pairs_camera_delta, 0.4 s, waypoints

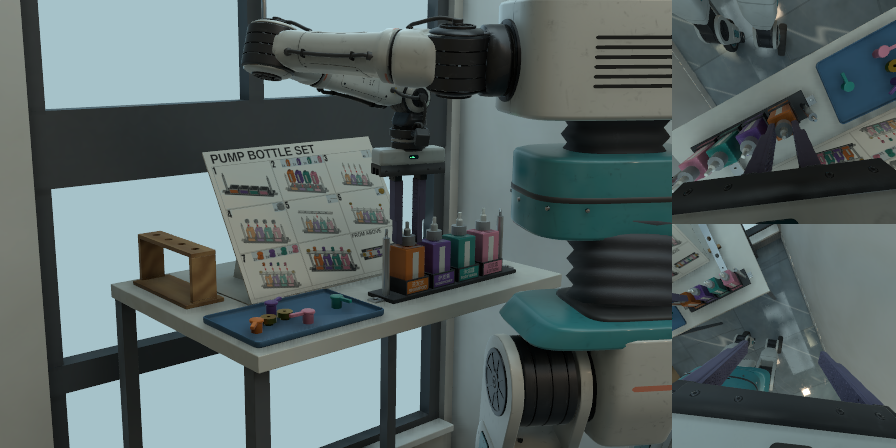R 575 -281 1541, 0 98 21, 99 -3 12, 128. L 133 23 1603, 0 98 21, -94 7 -33, 29. Base. Camera 465, 0 -98 -21

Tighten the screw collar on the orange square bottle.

R: position x=+0 y=+0 z=+0 | L: position x=+0 y=+0 z=+0 rotation rx=+0.1 ry=+27.6 rz=+5.8 grip=-29 | base forward=+0 left=+0 turn_left=+0.0
